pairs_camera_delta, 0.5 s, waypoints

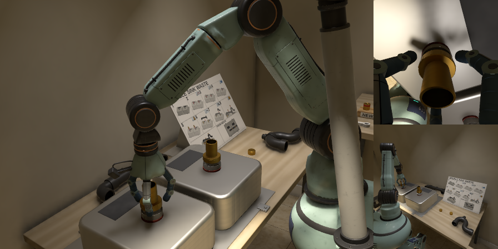R -93 203 953, 5 92 39, 3 -39 92, 68, tips 0 -42 146, 37 22 147, -35 21 146. Base. Camera 725, -5 -92 -39

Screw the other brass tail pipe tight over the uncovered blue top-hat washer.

position x=+1 y=-1 z=+2 rotation rx=-3.1 ry=-56.4 rz=-23.8 grip=+1 thumb thumb_x=+0 thumb_y=-1 thumb_z=+0 index index_x=-1 index_y=-1 index_z=+0 middle middle_x=-1 middle_y=+1 middle_z=+0 | base forward=+0 left=+0 turn_left=+0.0
